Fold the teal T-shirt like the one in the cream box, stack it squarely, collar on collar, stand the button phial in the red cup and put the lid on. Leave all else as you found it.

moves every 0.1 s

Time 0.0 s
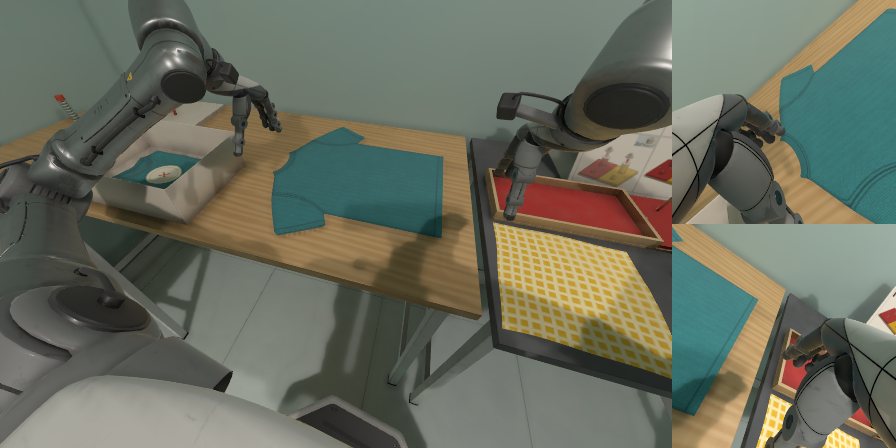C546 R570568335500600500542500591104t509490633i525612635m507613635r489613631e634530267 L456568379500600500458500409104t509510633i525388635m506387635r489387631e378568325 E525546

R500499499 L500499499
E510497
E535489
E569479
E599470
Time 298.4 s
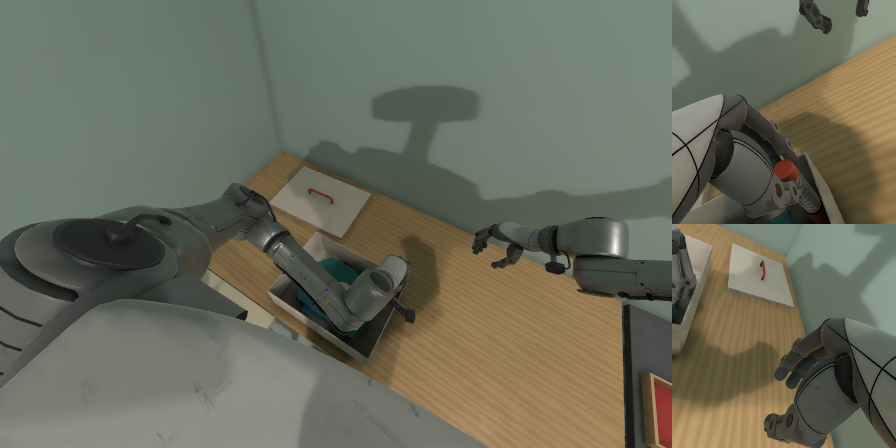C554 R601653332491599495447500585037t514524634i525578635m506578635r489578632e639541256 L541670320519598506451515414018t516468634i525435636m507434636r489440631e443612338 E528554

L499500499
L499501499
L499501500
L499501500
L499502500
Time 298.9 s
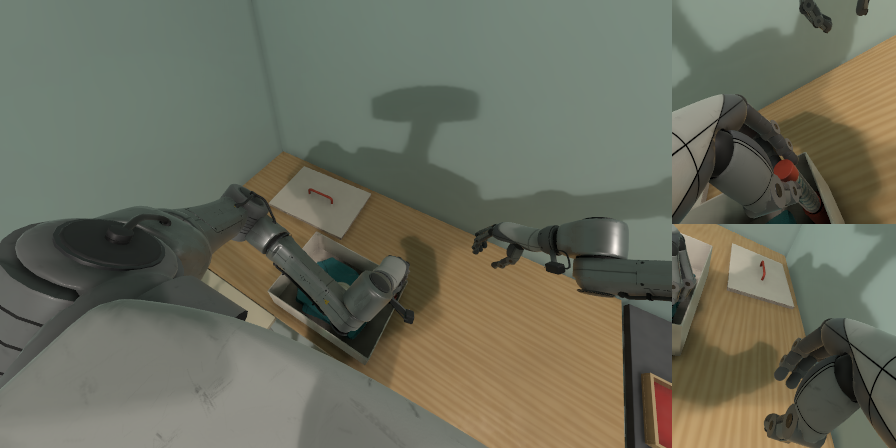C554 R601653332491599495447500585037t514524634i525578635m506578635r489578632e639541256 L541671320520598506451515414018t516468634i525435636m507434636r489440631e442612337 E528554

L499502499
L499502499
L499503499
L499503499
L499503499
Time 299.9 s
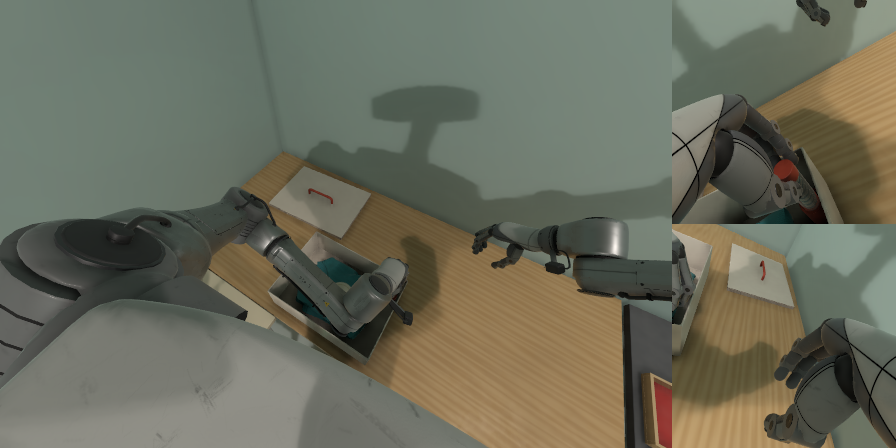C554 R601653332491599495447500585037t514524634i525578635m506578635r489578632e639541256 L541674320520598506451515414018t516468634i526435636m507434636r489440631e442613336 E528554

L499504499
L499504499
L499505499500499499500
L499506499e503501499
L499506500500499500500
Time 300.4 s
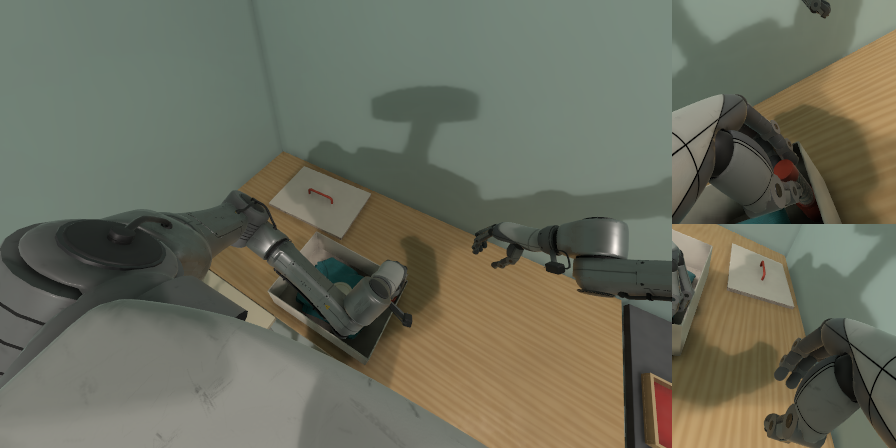C554 R601653332491599495447500585037t514524634i525578635m506578635r489578632e639541256 L541677320520598507453515413018t516468634i526435636m507434636r489440631e442615335 E528554

L500506500
L499506499500499500500
L499505499
L499504499500499500500
L499504499500499500500
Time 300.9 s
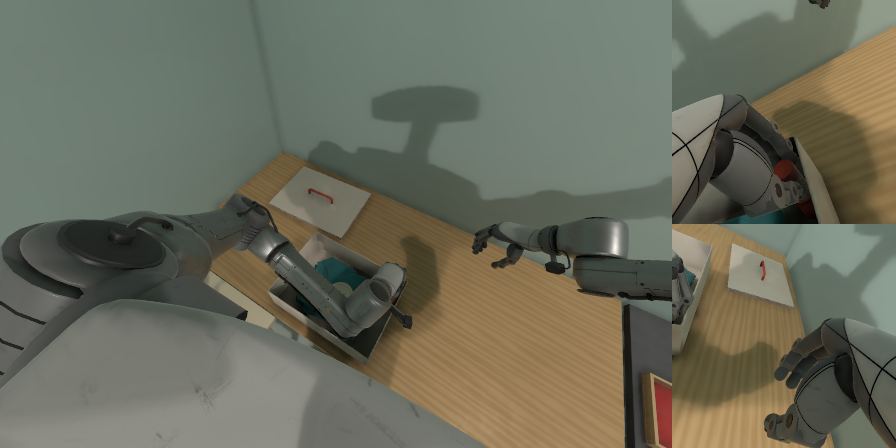C554 R601653332491599495447500585037t514524634i525578635m506578635r489578632e639541256 L542680320520598507454515412018t515468634i525435636m507434636r489440631e443616334 E528554

L499503500500499500500
L499502500500499500500
L499502500500499500500t502491498m499503499
L499502500500499500500t502490498i499505499
Lt502489497i499505498m499504499
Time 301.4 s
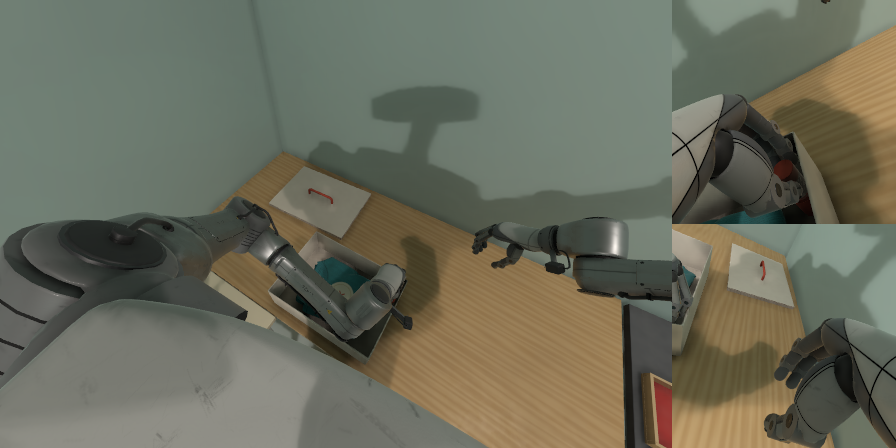C554 R601653333491599495447500585037t514524634i525578635m506578635r489578632e639541257 L541681320520598507456516412017t516468634i525435636m506434636r489440631e443617333 E528554

hold
hold
Lt501494498i499503499m500502499
Lt500500501i500500501m501500500
Lt500501500i500499500m500499500r500499500
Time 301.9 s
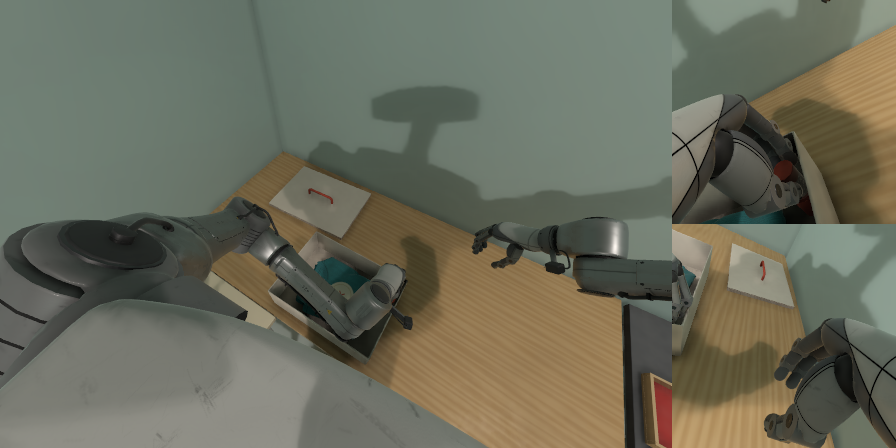C554 R601653333491599495447500585037t514524634i525578635m506578635r489578632e639541257 L541681320519598507456516412019t515470635i525435636m506434636r489440631e443617333 E528554

Li500499500
Lt500500499i500499500m500498500r500498500
Li500498500m500497500r500498500
Lt499504500i500496500m500494500r500495500
Lm500493500r500496500
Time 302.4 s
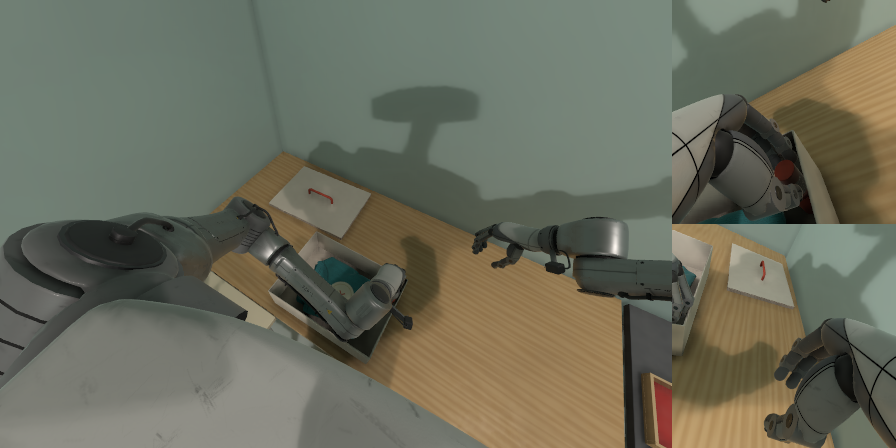C554 R601653332491599495447500585037t514524634i525578635m506578635r489578632e639541257 L541681320519598507456515412025t515472634i525432636m506431635r489436631e443617333 E528554

Lt500502500
Lt500499500m500495500
hold
Lm500497501
L499499499t500499500m500498501
Lm500499501
L498499498
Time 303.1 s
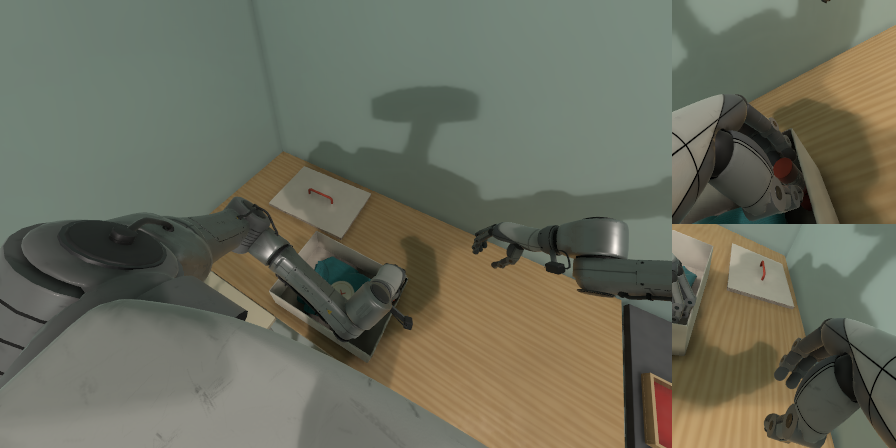C554 R601653332491599495447500585037t514524634i525578635m506578635r489578632e639541256 L541681320519598507456515412028t515472634i525430636m506426636r489435631e443617333 E528554

Lm500500501
L499498498m500502500
L499496499
L499494499
L499492499m500502499
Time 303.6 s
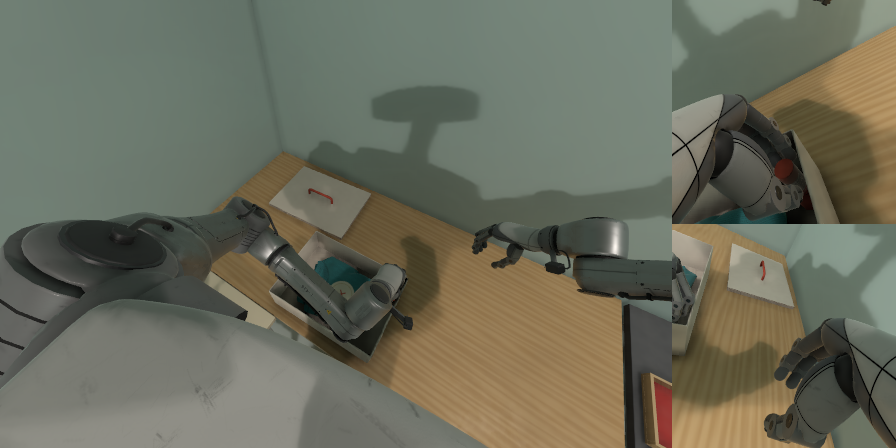C554 R601653332491599495447500585037t514524634i525578635m506578635r489578632e639541256 L541680320519598507456515412027t515472634i525429636m506427636r489435631e443617333 E528554

L499490499e502495505
L499489500m500502499e502494506
L499487500e501495505
L499486499i500498500m500499500r500497500e501495504
L499485499t500499500m500499500r500494500e501495505
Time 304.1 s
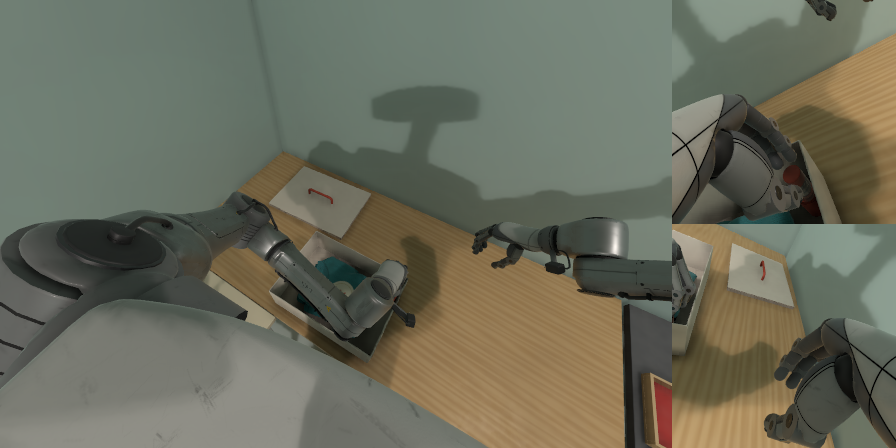C554 R601653332491599494447500585037t514524634i525578635m506578635r489578632e639541256 L541674319520598507456515412026t515472634i525430636m506429635r489434631e443615335 E528554

L499484500r500494500e501495505
L499485500r500496500e501495505
L499486499e502495504
L499490499
hold
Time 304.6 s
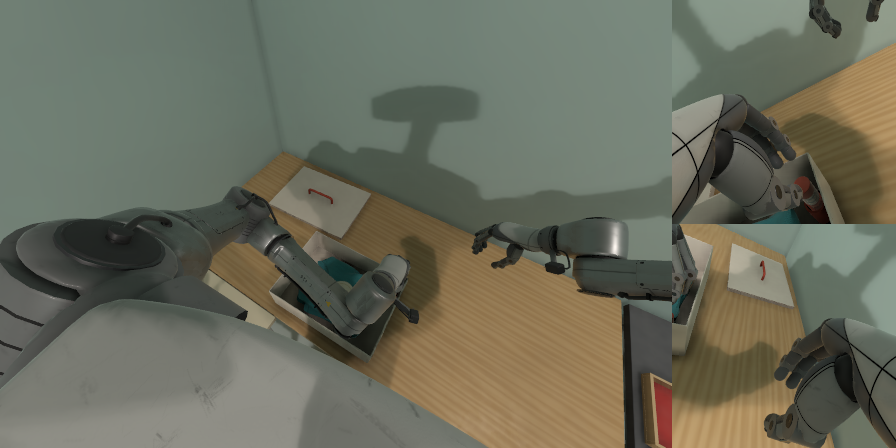C554 R601653332491599495447500585037t514524634i525578635m506578635r489578632e639541256 L541667320520598507456515412027t515471634i525428636m506428635r489428631e443613337 E528554

hold
hold
L497496504t500503500i500497500m500497500r500497500
L494493509500500501500t499506500i500494500m500494500r500493500
L491490513499500502500t499509500i500491500m500491500r500490500
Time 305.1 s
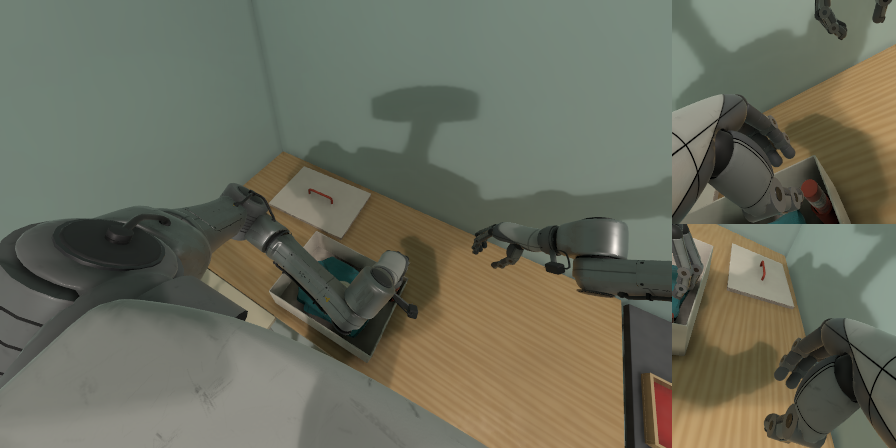C554 R601653332491599495447500585037t514524634i525578635m506578635r489578632e639541256 L540665322518598507456515412035t514475634i525424636m506424635r489423632e442612338 E528554

L490488516r500493500
L489487518499501502500e488481514
L487487521499501502500e487478515
L485489524499500503500e484478513
L484493526499500503500e481478511
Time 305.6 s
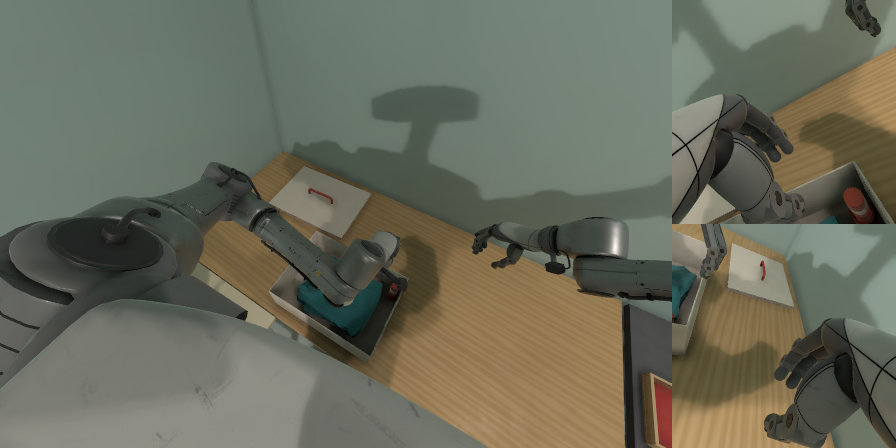C554 R601653332491599494447500585037t514524634i525578635m506578635r489578632e639541256 L533659333514599505455511412045t514480634i525419636m506418635r489418632e435602344 E528554

L482497529499501502500e479477510
L480499532499501502500e477476509
L479499535498500502500e476476507
L477500537498500502500e476475506
L476500538499501502500e477475505
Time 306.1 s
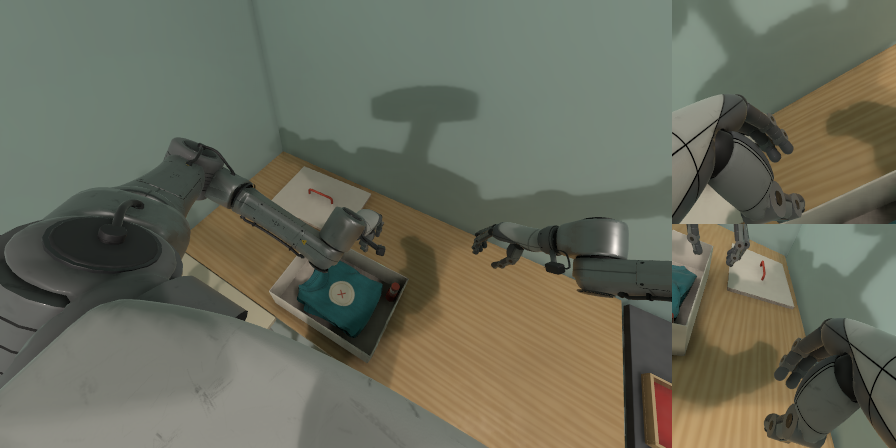C554 R601653332491599494447500585037t514524634i525578635m506578635r489578632e639541256 L522659352510599501453506412045t514480634i525419636m506418635r489418632e422590348 E528554

L475500540499501502500e479474504
L474500541499500502500
L474501542499500503500
L474502543498501503500
L474502543498501502500e489479502
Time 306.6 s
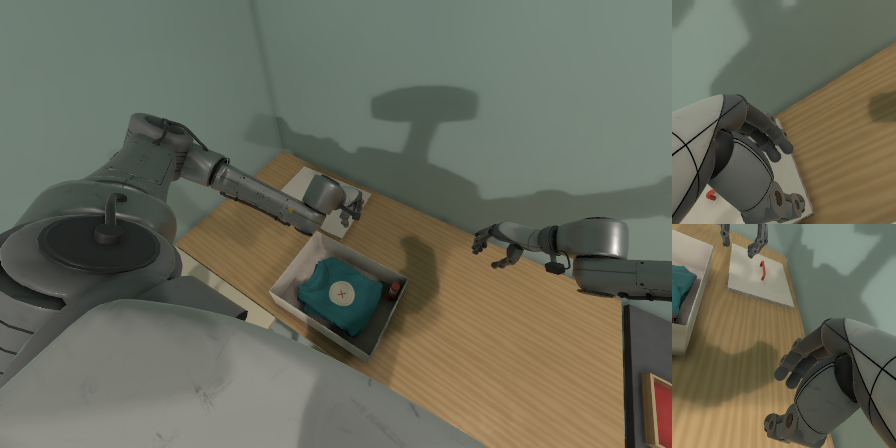C554 R601653332491599495447500585037t514524634i525578635m506578635r489578632e639541256 L510661372506600499452501413045t514480634i525419636m506418635r489418632e412577349 E528554

L474502543499500502500e492482502
L475503542499500503500e496484503
L476503540e500486504
L477503539499500502500e502488504
L480503537499501503500
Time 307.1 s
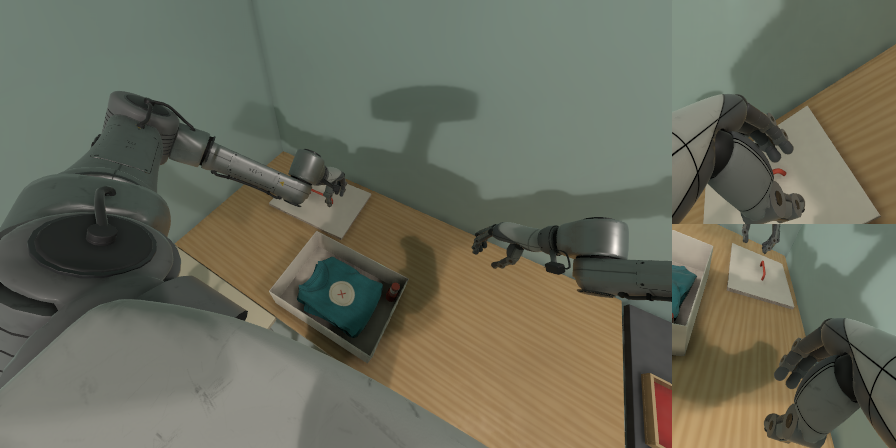C554 R601653332491599494447500585037t514524634i525578635m506578635r489578632e639541256 L496663396501600495451496413045t514480634i525419636m506418635r489418632e409568350 E528554

L481503536499501503500
L483505534
L485508531499500501500
L487512528499500502500
L488515526
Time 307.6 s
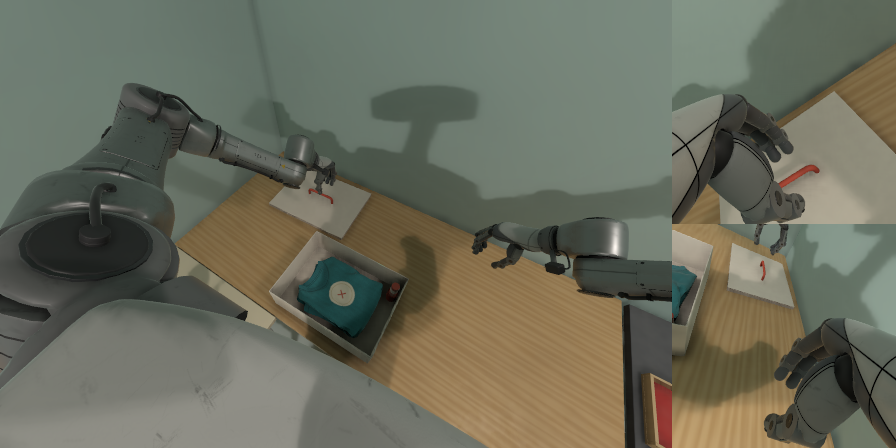C554 R601653332491599494447500585037t514524634i525578635m506578635r489578632e640541256 L487668414497600492450492414045t514480634i525419636m506418635r489418632e414566353 E528554

L490516523500500502500
L491516520
L492514518500500501500
L493513516500500501500
L495510513
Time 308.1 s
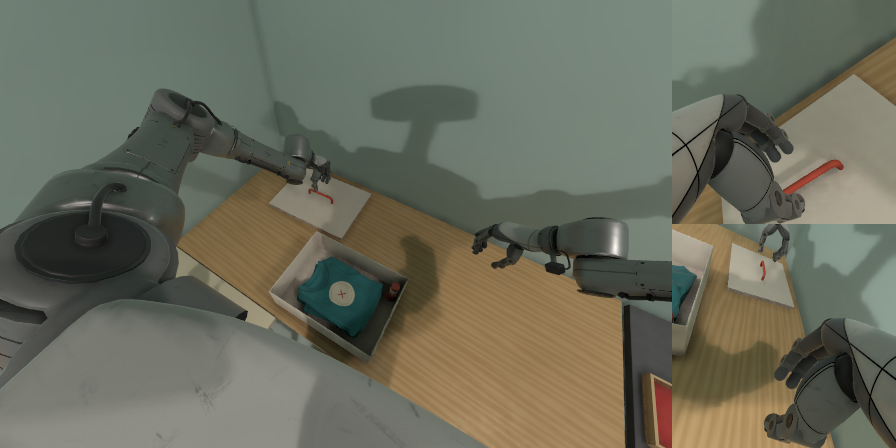C554 R601653332491599494447500585037t514524634i525578635m506578635r489578632e639541256 L483677425495599491450490414045t514480634i525419636m506418635r489418632e423570355 E528554

L496508510500500501500
L497504505e516500504
hold
hold
hold
